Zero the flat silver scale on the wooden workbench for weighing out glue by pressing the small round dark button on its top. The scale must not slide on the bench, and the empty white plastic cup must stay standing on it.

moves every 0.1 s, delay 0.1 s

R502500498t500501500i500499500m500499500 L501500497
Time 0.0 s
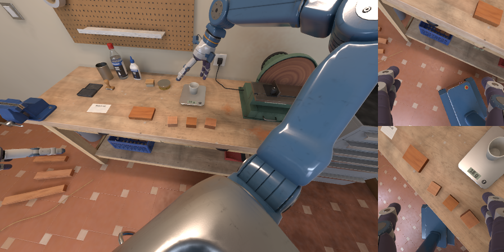C553 R503578378462592505575528560126t500425646i512574647m488574647e575512306 L383589287499591542597491521126t500575645i512426647m488426647e424498197

R506502499499503499500t500512500i500488500m500488500 L500498497
R507508500500506498500
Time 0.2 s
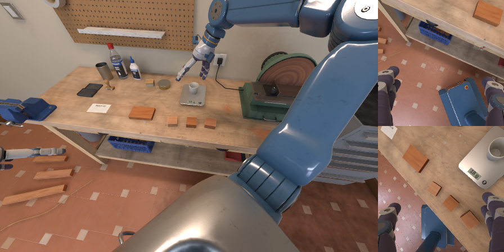C553 R503579379462592505576528559124t500429646i512570647m488570647e576512307 L383589287499591542597491521126t500575645i512426647m488426647e424498197

R509518503501510496500t500510499i500490499m500490499
R511528507501515495500t500507499i500490499m500490499
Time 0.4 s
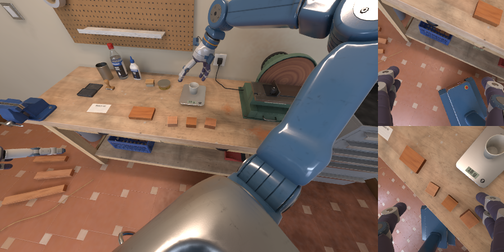C553 R504582380465593508580525554107t500437646i512561647m488561647e576513307 L383589287499591542597491521126t500575645i512426647m488426647e424498197

R513534509501518494500t500506500i500489500m500489500
R514536509502519494500t500506500i500488500m500488500
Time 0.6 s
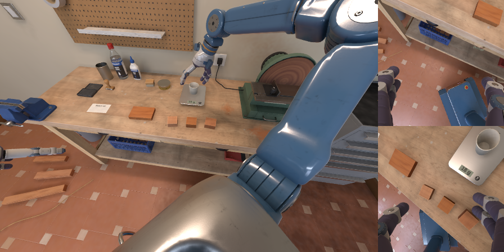C553 R506589382470595513587522544096t500441645i512555646m488555646e576514309 L383589287499591542597491521126t500575645i512426647m488426647e424498197

R513536509503519494500t500506500i500488500m500488500
R513536508504519494500t500507500i500488500m500488500
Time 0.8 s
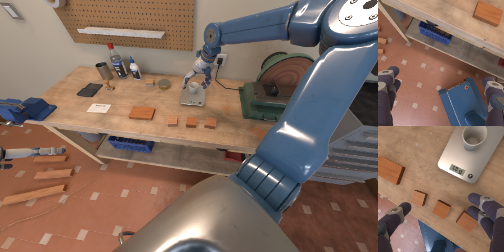C553 R508597385476595518593517532086t500445646i512547647m488547647e576516311 L383589287499591542597491521126t500575645i512426647m488426647e424498197

R512538509504519495500t500508500i500488500m500488500
R511539509504519496500t500509500i500488500m500488500
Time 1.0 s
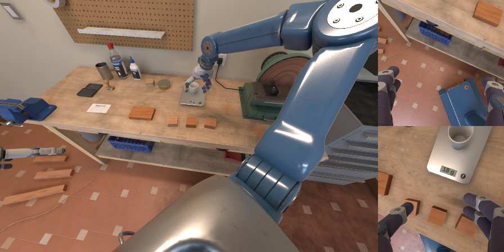C553 R510605388482596524597513520074t500449646i512540647m488540647e574518314 L383589287499591542597491521126t500575645i512426647m488426647e424498197

R510539510504519497500t500509500i500490500m500490500
R509535510504517498500t500509500i500495500m500495500
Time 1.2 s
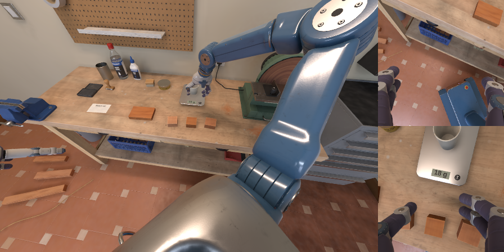C553 R512614391488595528599510507062t500455646i512534647m488534647e570519318 L383589287499591542597491521126t500575645i512426647m488426647e424498197

R507527507504513498500t500509500i500496500m500496500
R505518504503509499500t500511500i500498500m500498500
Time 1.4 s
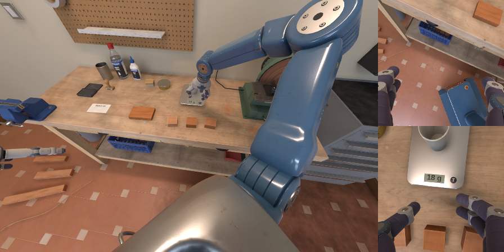C553 R512620393492595532600509497054t500460646i512532647m488532647e567521320 L383589287499591542597491521126t500575645i512426647m488426647e424498197

R504509500501505500500t500506499i500493499m500493499
Rt500505500i500499500m500499500
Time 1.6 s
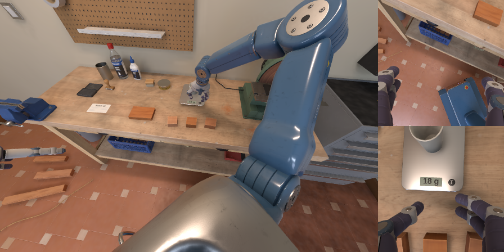C553 R512622394494594533599509494046t500466645i512529646m488529646e565521322 L383589287499591542597491521126t500575645i512426647m488426647e424498197

Rt500507499i500495499m500495499
Rt500502500i500502500m500502500
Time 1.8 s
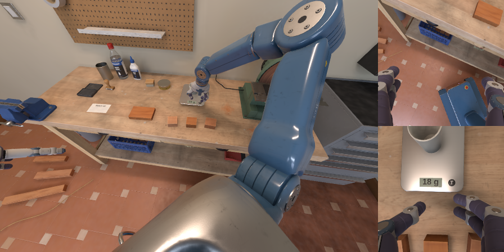C553 R512623394493594533599509493042t500469645i512528646m488528646e565521322 L383589287499591542597491521126t500575645i512426647m488426647e424498197

hold
hold
hold
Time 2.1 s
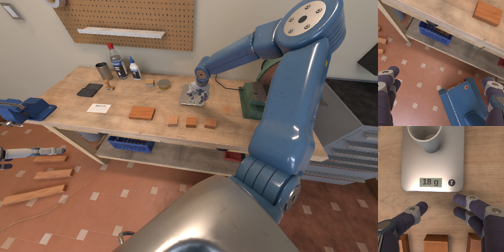C553 R512622394493594533599509493043t500469645i512529646m488529646e565521322 L383589287499591542597491521126t500575645i512426647m488426647e424498197

R505498496
hold
hold
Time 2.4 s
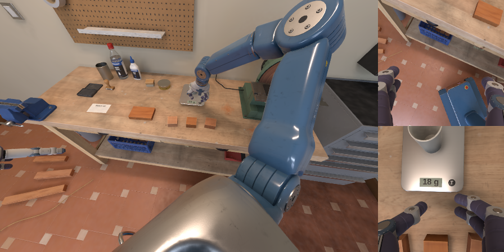C553 R512622394493594533599509493043t500469645i512529646m488529646e565521321 L383589287499591542597491521126t500575645i512426647m488426647e424498197

R505500497
R504502502
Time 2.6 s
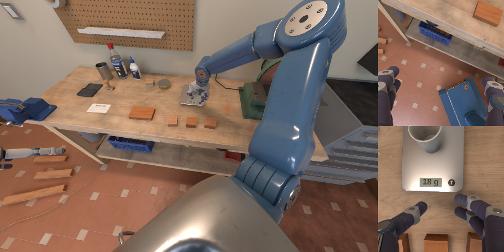C553 R512622394493594533599509493043t500469645i512529646m488529646e565521322 L383589287499591542597491521126t500575645i512426647m488426647e424498197

R504506509
R503510516
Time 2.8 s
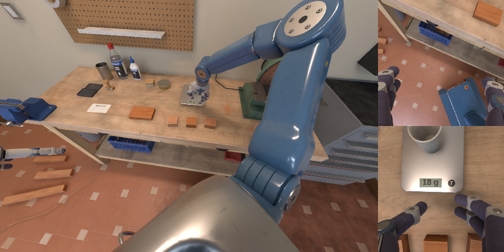C553 R512623396493594533599509493043t500469645i512529646m488529646e563522323 L383589287499591542597491521126t500575645i512426647m488426647e424498197

R503514520501501499500
R503518520
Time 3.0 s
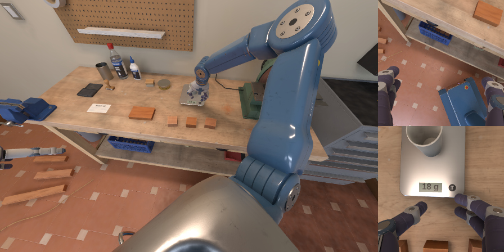C553 R512625400494594533599509493043t500469645i512529646m488529646e559524326 L383589287499591542597491521126t500575645i512426647m488426647e424498197

R503520518
R503517510
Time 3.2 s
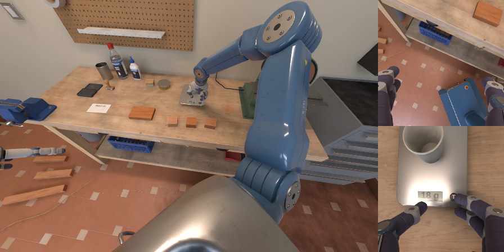C553 R512630405494594533599508493043t500469645i512529646m488529646e555527328 L383589287499591542597491521126t500575645i512426647m488426647e424498197

R504512502
R504508498
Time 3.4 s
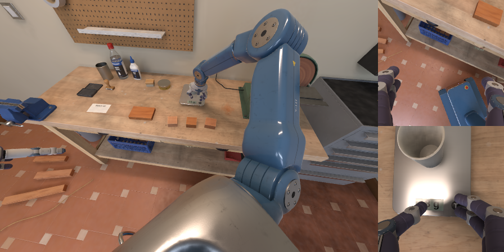C553 R512633408494594533599509493043t500469645i512529646m488529646e553529330 L383589287499591542597491521126t500575645i512426647m488426647e424498197

R504506496
R504504496
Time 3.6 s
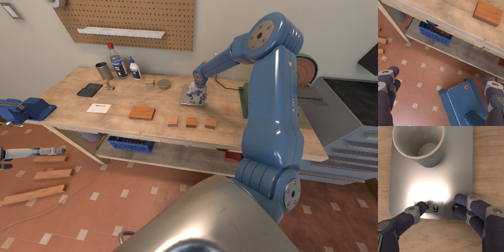C553 R512635408494594534599509493043t500469645i512529646m488529646e552529331 L383589287499591542597491521126t500575645i512426647m488426647e424498197

R504504496
R505503496
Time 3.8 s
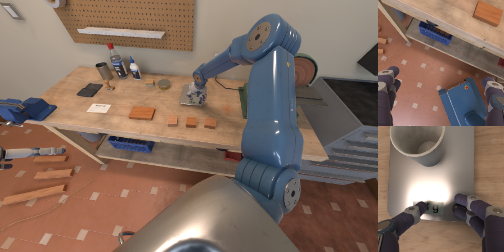C553 R512636408494594534599509493043t500469645i512529646m488529646e552530331 L383589287499591542597491521126t500575645i512426647m488426647e424498197

R505503496
Rm500501501
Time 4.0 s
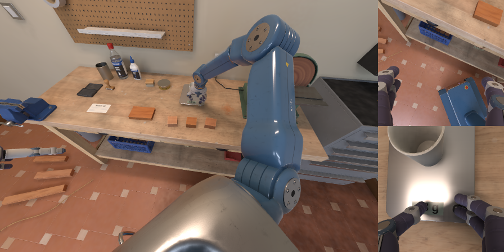C553 R512637408494594534599509493043t500469645i512529646m488529646e552530331 L383589287499591542597491521126t500575645i512426647m488426647e424498197

hold
Rm500502501
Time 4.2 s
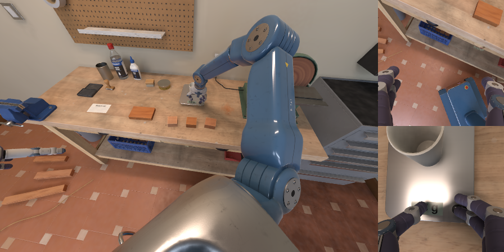C553 R512637408495594534599508493043t500469645i512529646m488528646e552530331 L383589287499591542597491521126t500575645i512426647m488426647e424498197

Rm500503501
R504500496
R504494496m500503502
R504484495499500500500m500504502
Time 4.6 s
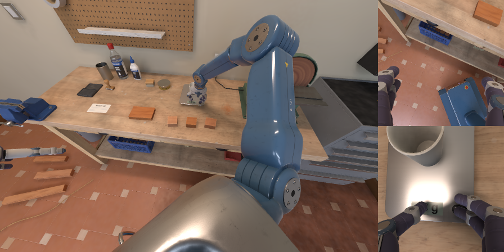C553 R512637408495594534599508493043t500469645i512529646m488529646e552530331 L383589287499591542597491521126t500575645i512426647m488426647e424498197

R505469491
R506458486499500500500t500494500i500507500m500505499
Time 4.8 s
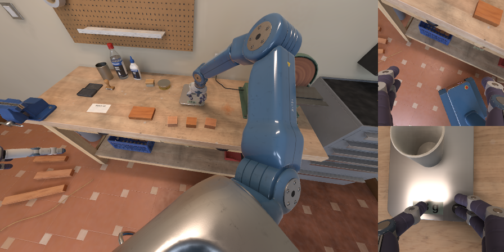C553 R512633407494594533599508493044t500469645i512529646m488532648e554527328 L383589287499591542597491521126t500575645i512426647m488426647e424498197

R508454479t500482500i500519500m500516499
R509457474498500500500t500472500i500529500m500527499
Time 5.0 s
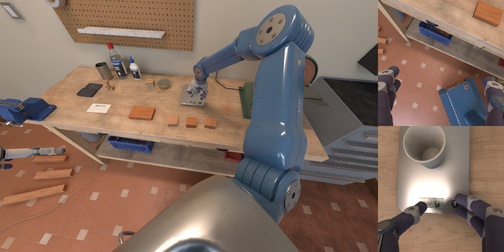C553 R512623405494594533599509493051t500466645i512533646m488534647e559522324 L383589287499591542597491521126t500575645i512426647m488426647e424498197

R509464471t500465500i500535500m500535499
R509470471498501499500t500475500i500528499m500528499
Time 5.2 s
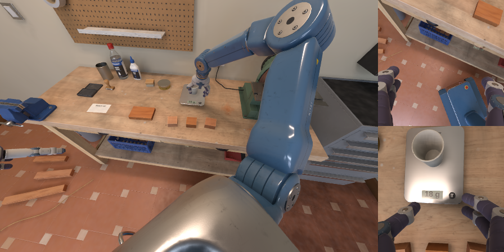C553 R513615400494595532599509494088t500447646i512552647m488552648e565519320 L383589287499591542597491521126t500575645i512426647m488426647e424498197

R509480476498501499500t500486500i500516499
R508488482t500495500
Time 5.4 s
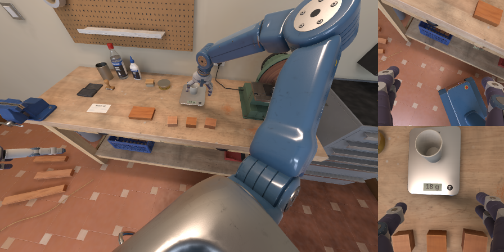C553 R514609395494595531599508493125t500429646i512571647m488572647e569517316 L383589287499591542597491521126t500575645i512426647m488426647e424498197

R506495490t500495499
R505499495t500497499
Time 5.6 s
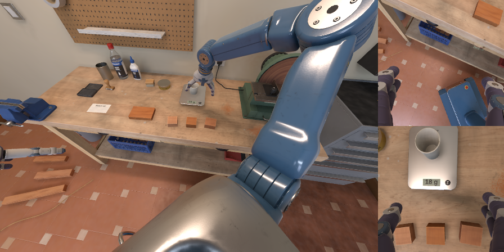C553 R515607392494595531599508493126t500427646i512574646m488574646e571517315 L383589287499591542597491521126t500575645i512426647m488426647e424498197

hold
hold
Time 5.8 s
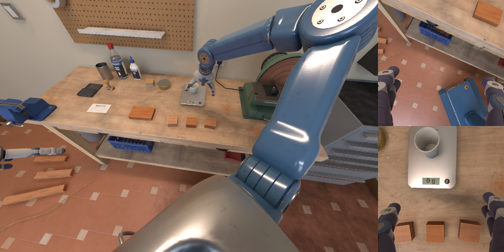C553 R515607392494595531599508493126t500424645i512574646m488575646e571517315 L383589287499591542597491521126t500575645i512426647m488426647e424498197

Rt500501500
hold
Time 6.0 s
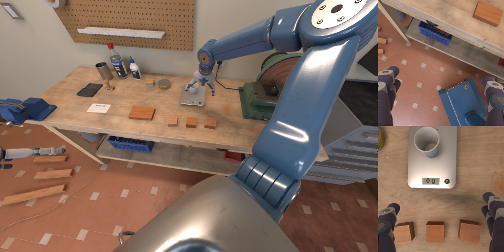C553 R515608392495595530599508493126t500424645i512574646m488574646e571517315 L383589287499591542597491521126t500575645i512426647m488426647e424498197

hold
hold
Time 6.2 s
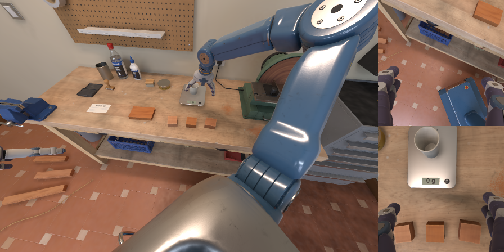C553 R515607392495595531599508493126t500425645i512574646m488574646e570517315 L383589287499591542597491521126t500575645i512426647m488426647e424498197

hold
hold
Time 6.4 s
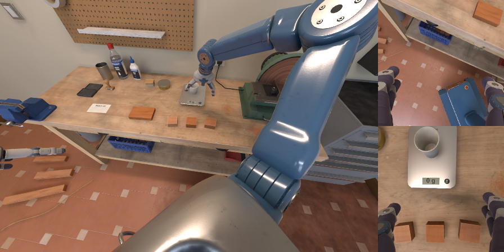C553 R515608392495595531599508493126t500425645i512574646m488574646e570517315 L383589287499591542597491521126t500575645i512426647m488426647e424498197

hold
hold
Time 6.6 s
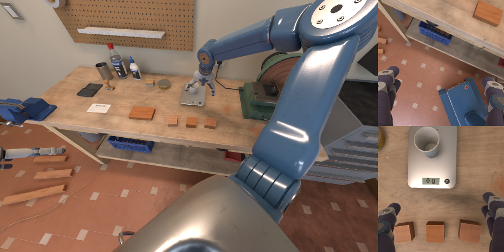C553 R515608392495595531599508493126t500425645i512574646m488574646e570517315 L383589287499591542597491521126t500575645i512426647m488426647e424498197

done
